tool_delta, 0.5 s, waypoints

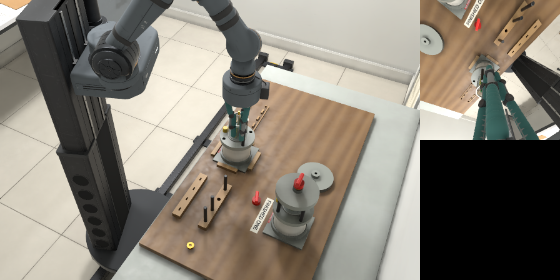R 83 870 869, 1 100 -1, -61 0 -79, 16. Base. Camera 1070, 0 72 70, 100 0 0

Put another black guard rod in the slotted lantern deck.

R514577562501499482505 B500500500
